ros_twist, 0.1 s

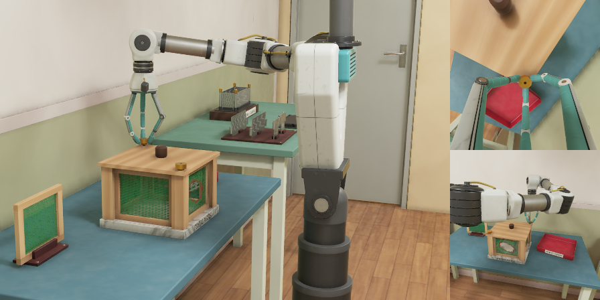R 603 -347 964, 0 0 -100, 100 -7 0, 22, tips 0 -17 198, 15 10 199, -14 10 199. Base. Camera -210 1549 1407, 28 -93 -22, -96 -29 2

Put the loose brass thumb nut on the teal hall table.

twist: {linear: {x: 0.000, y: 0.000, z: 0.000}, angular: {x: 0.00, y: 0.00, z: 0.00}}
gripper: {position: 0.022}
thumb: {thumb_x: 0.000, thumb_y: 0.000, thumb_z: 0.000}
index: {index_x: 0.000, index_y: 0.000, index_z: 0.000}
middle: {middle_x: 0.000, middle_y: 0.000, middle_z: 0.000}
cmd_vel: {linear: {x: 0.000, y: 0.000}, angular: {z: 0.00}}
